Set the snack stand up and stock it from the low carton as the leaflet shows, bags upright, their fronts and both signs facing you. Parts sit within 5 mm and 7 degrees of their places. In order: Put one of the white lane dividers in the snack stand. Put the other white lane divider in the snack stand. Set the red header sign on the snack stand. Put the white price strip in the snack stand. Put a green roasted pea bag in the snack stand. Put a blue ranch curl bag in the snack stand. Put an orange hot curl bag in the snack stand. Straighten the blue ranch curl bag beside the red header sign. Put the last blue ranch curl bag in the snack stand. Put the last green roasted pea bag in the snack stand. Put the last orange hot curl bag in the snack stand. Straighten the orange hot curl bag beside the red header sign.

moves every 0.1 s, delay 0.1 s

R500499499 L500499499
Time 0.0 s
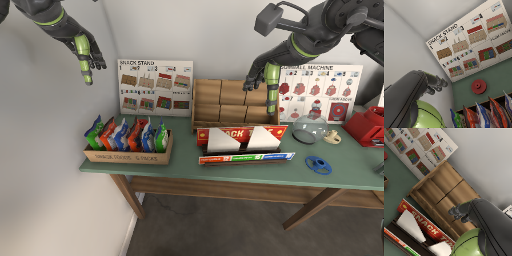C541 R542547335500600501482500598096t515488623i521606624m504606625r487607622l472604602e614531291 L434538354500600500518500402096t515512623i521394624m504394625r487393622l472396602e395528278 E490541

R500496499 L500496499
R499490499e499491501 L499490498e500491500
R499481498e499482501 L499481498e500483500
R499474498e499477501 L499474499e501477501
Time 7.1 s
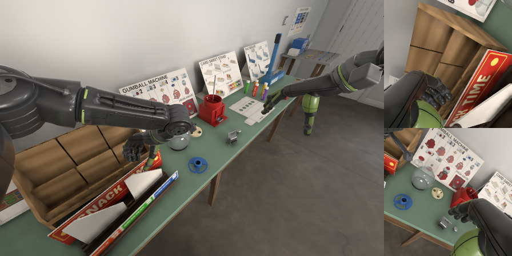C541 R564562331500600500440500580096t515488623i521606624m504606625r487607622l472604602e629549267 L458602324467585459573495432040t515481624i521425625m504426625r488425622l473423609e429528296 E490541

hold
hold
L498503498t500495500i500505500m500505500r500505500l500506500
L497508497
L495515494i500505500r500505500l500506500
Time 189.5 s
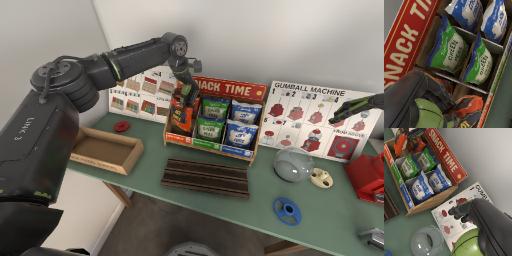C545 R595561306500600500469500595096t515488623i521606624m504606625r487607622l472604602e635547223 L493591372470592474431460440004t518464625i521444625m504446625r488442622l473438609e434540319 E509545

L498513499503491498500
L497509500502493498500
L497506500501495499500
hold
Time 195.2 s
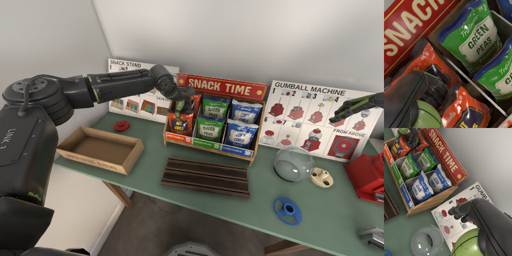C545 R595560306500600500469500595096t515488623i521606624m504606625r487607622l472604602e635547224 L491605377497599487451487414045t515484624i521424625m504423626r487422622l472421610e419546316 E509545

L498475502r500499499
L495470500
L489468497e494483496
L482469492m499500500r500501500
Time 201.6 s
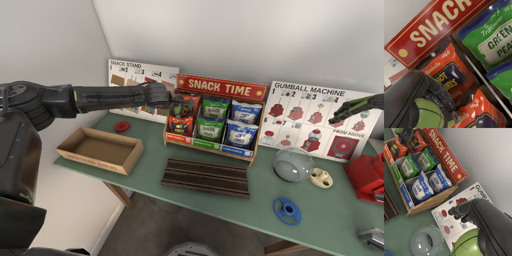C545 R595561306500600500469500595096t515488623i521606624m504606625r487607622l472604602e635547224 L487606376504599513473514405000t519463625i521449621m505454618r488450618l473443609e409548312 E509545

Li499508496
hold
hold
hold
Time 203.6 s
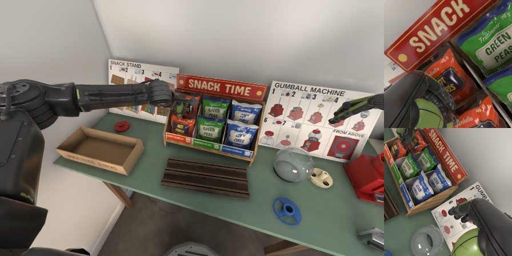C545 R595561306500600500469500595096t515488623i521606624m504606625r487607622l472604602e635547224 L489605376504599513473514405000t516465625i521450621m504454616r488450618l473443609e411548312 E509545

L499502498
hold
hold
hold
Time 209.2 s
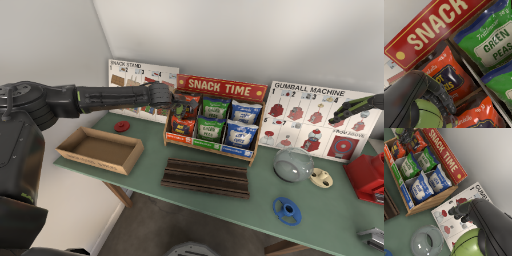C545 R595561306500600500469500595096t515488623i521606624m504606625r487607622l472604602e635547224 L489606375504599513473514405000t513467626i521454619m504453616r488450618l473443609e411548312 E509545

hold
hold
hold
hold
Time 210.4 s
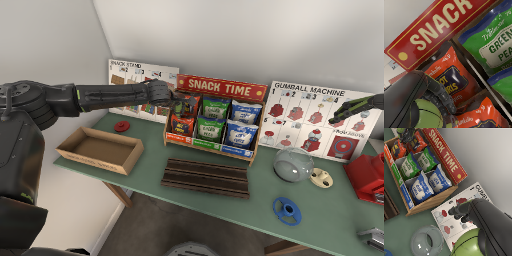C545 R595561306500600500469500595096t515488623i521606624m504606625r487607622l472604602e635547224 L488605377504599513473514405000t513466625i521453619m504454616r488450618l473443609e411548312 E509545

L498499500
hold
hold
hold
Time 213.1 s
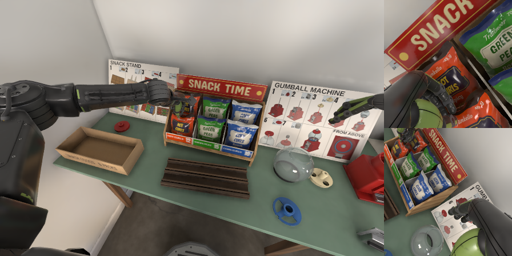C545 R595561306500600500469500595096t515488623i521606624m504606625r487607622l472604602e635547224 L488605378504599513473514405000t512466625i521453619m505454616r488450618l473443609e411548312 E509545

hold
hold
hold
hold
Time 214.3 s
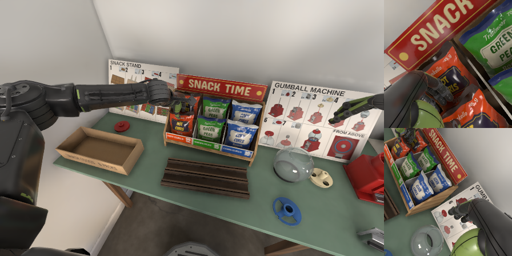C545 R595561306500600500469500595096t515488623i521606624m504606625r487607622l472604602e635547224 L488605378504599513473514405038t516476624i520422627m505423628r487435621l473433609e411548312 E509545

L499491498i501508499m499509498
L498486497i501511499m499507498
L498482495i500508499e498490498
L495477493e496485496
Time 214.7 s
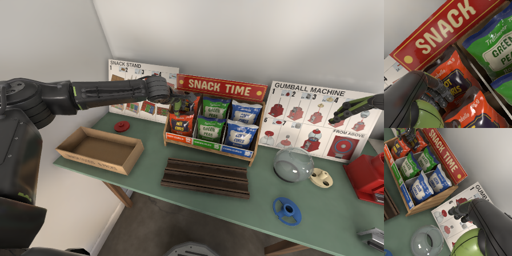C545 R595561306500600500469500595096t515488623i521606624m504606625r487607622l472604602e635547223 L488600376504599513473514405027t515474625i521431626m504432626r488432622l473430609e410545312 E509545

L492474492m500501500e493485494
L486474489e488488491
L480476487e483492488
L474480485
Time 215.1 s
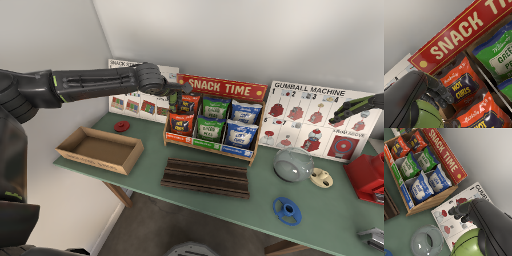C545 R595561306500600500469500595096t515488623i521606624m504606625r487607622l472604602e635547224 L483590373504599513473514405026t515474625i521433625m504432626r488432622l473430609e406540309 E509545

L471483483
L472486484
L476490487
L483493491
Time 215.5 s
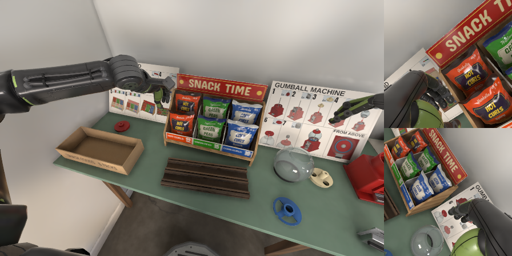C545 R595561306500600500469500595096t515488623i521606624m504606625r487607622l472604602e635547224 L471583366504599514473514405026t515474625i521433625m504433626r488432622l473430609e394539299 E509545

L490496494
L495498497
hold
hold
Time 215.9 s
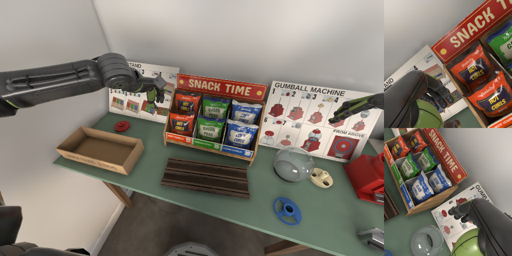C545 R595561306500600500469500595096t515488623i521606624m504606625r487607622l472604602e635547224 L469582365504599513473514405026t515474625i521433625m504433626r488432622l473430609e392539297 E509545

hold
hold
hold
hold
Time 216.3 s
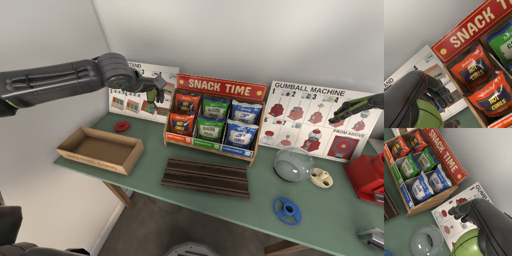C545 R595561306500600500469500595096t515488623i521606624m504606625r487607622l472604602e635547224 L469582365504599513473514405026t515474625i521433625m504433626r488432622l473430609e392539297 E509545

hold
hold
hold
hold
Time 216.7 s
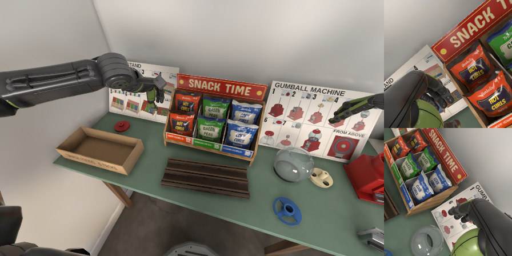C545 R595561306500600500469500595096t515488623i521606624m504606625r487607622l472604602e635547224 L469582365504599513473514405026t515474625i521433625m504433626r488432622l473430609e392539297 E509545

done
